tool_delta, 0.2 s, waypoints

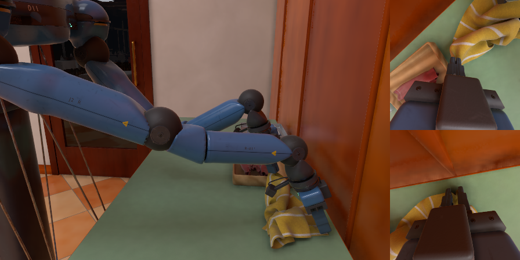R 326 450 629, 43 90 -5, -13 0 -99, 17. L 240 374 812, 34 94 -5, -75 24 -62, 2. Base. Camera 468, 0 29 96, 100 1 0

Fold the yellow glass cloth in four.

R499500503500499500492 L500500501500500500498 B500499500
